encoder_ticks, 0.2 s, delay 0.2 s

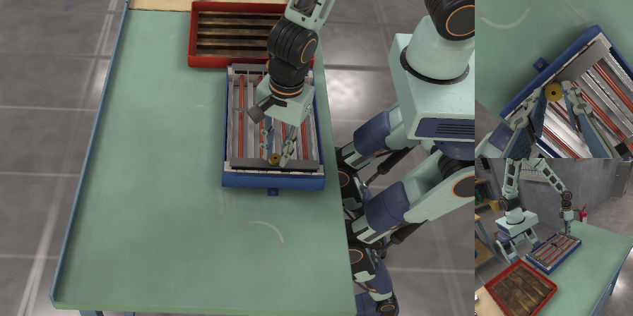R joints -4 28 32 122 -24 36 -10, 377 207 82, 1 0 -100, 89 -46 0, 25. Torso joints 329. Base. Camera 477 982 941, -2 -66 -75, -100 -2 4
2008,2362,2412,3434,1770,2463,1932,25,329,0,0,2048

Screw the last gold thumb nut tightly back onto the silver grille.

1874,2337,2252,3431,1902,2442,2444,14,329,0,0,2048
